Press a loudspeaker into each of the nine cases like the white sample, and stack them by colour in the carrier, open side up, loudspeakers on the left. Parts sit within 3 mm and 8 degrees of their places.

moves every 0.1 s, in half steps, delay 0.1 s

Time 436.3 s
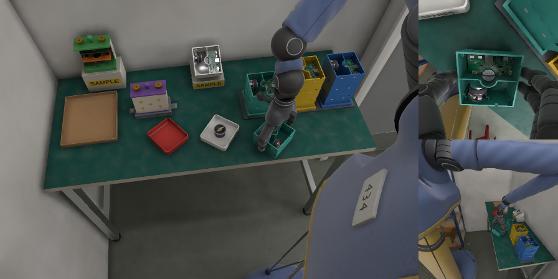C559 R548733398500600500566500575111t500433677i515566678m485566678e608576458

Rt500503500i500501500m500501500
Rt500501500i500501500m500501500
Rt500507500i500496500m500496500
Rt500513500i500489500m500489500
hold
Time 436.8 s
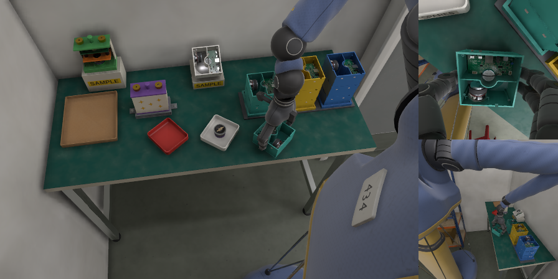C559 R548733398500600500566500575099t500440677i515561678m485561678e608576458

Rt500514499i500489500m500489500
R500492498i500489500
R500480498500502500500m500489500
R497460503500512500500
R495436511500528500500
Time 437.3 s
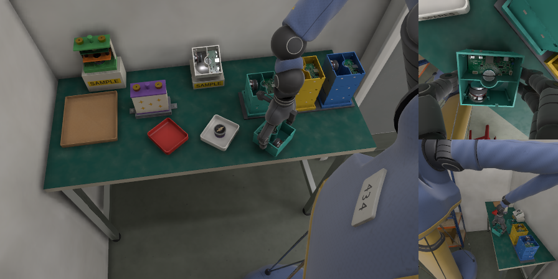C559 R548732398500600500566500575095t500442677i515559678m485559678e609575458

R492414525500548500500
R489400537500570500500e580464474
R485398546500584500500
R484404552500594500500
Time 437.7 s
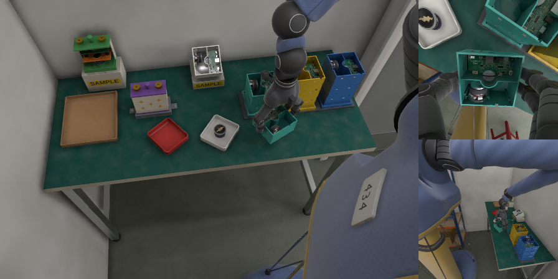C559 R546716404500600500587500550095t500442677i515559678m485559678e621568454

R483416554500596500500
R483430554500596500500e540488481
R483444556500596500500e530494485
R483458556500598500500e521500489
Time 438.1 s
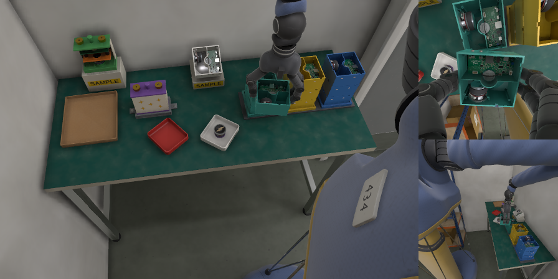C559 R542698415500600500599500483095t500442677i515559678m485559678e633564449

R484472552500598500500e510502494
R484486552500596500500e502500499
R484498550500590500500e498500501
R487514546500582500500e491506504
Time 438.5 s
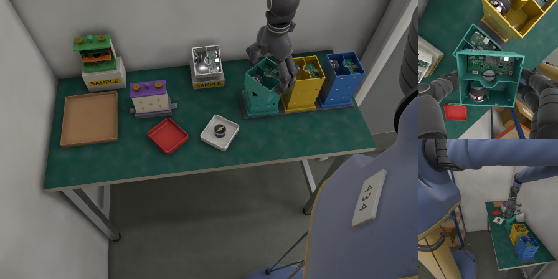C559 R539692427500600500563500422095t500442677i515559678m485559678e636564448

R489524537500566500500
R492528525502548500500
R497526512502528500500
R501520502
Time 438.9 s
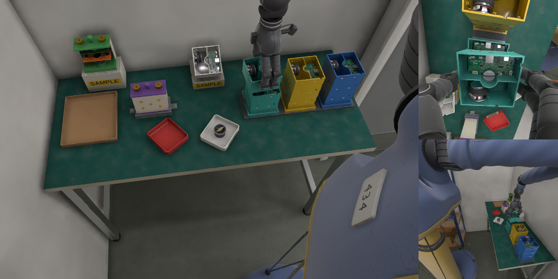C559 R536697436500600499518499402095t500442677i515559678m485559678e633565450

R500510498
hold
hold
hold
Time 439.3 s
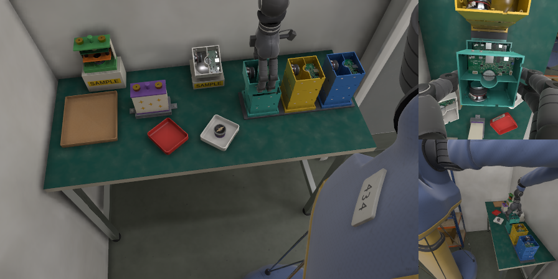C559 R536701436500600500514500401095t500442677i515559678m485559678e631565450

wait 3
R503494497
hold
hold
R500496498
hold
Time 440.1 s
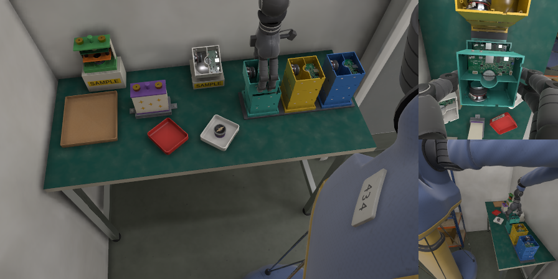C559 R536700436500600500514500401095t500442677i515559678m485559678e632565450

R506498499
R513500499
R518502500
R520504501500500502500
R518508502
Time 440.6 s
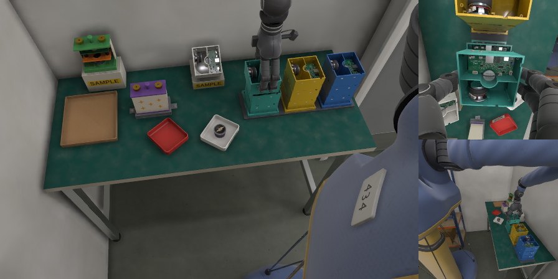C559 R538701437500600500514500401095t500442677i515559678m485559678e633565450

R510510500
R502506499
R501502496
hold
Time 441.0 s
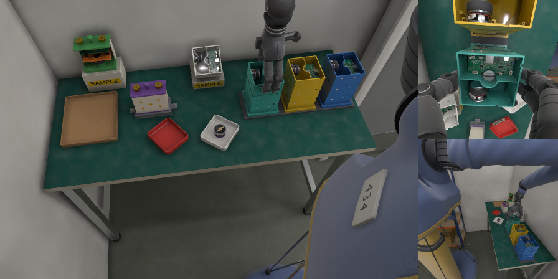C559 R540704437499600499514500401095t500442677i515559678m485559678e634564449

R501498496
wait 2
Rt500507500i500494500m500494500
R500496498t500500501i500500501m500500501
Rt500499500i500502500m500502500
R500494498t500498500i500503500m500503500
R501486496t500496500i500503500m500503500
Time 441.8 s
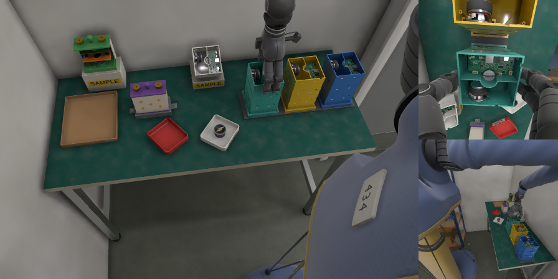C559 R540704437499600499514499401098t500440677i515561679m485561679e634564449

R501474496t500492500i500506500m500506500
R501460496i500504500m500504500e519502490
R500452498
R502458499
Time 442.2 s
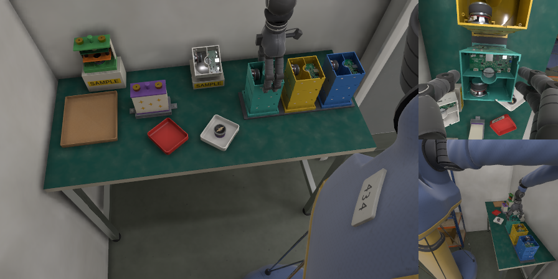C559 R540699437499600500514500401110t500433677i515566678m485566679e637563448

R503470497
R501484496
hold
hold
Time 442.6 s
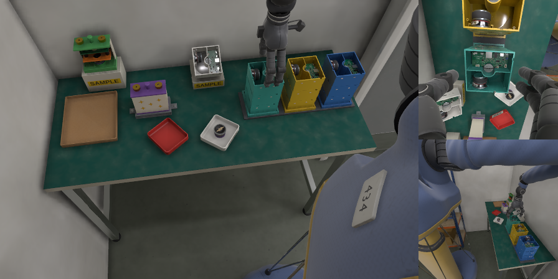C559 R540693437499600500514500401112t500432677i515566678m485566679e639563446

R500498498
R500496498t500496500i500504500m500504500
R500488498t500488500i500512500m500512500
R497478497t500486499i500514499m500514499
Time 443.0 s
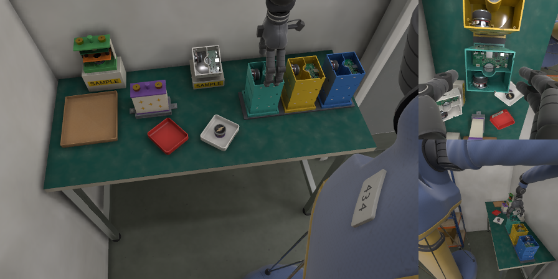C559 R540693437499600499514500401116t500430677i515568679m485568679e639563446

R481466493t500490499i500510499
R459458492
R430456490t500499500m500501500
R406456488
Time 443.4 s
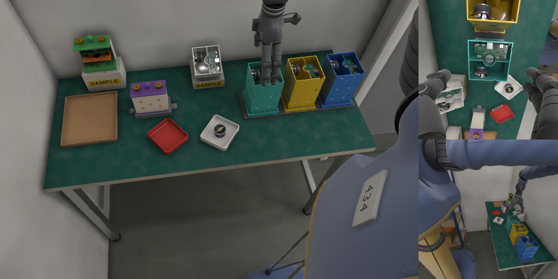C559 R534686437499600500514500401140t500418676i515580678m485580678e637563447

R388462486
R380466486
R388472486
R407474486
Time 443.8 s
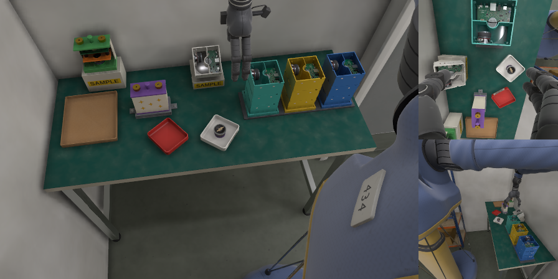C559 R511678434499600499514499401140t500418676i515580678m485580678e617568456

R437480489
R461486493
R482492496
hold
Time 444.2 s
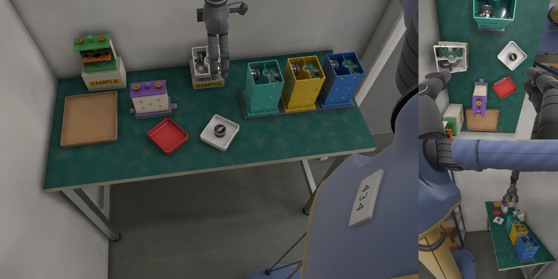C559 R498675433499600499514499401140t500418676i515580678m485580678e602572460

hold
hold
hold
hold
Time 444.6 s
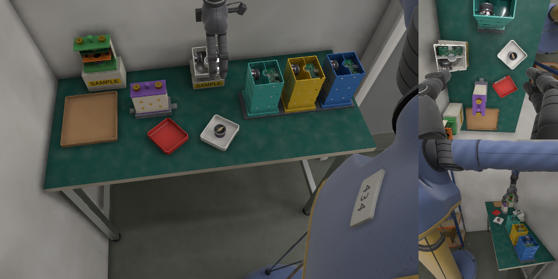C559 R498675432499600499514500401140t500418676i515580678m485580678e600572460

hold
hold
hold
hold
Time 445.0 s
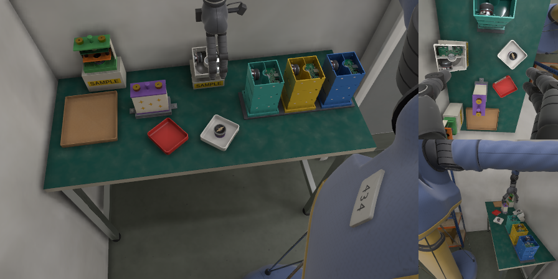C559 R498676432499600499514500401140t500418676i515580678m485580678e600572460

done
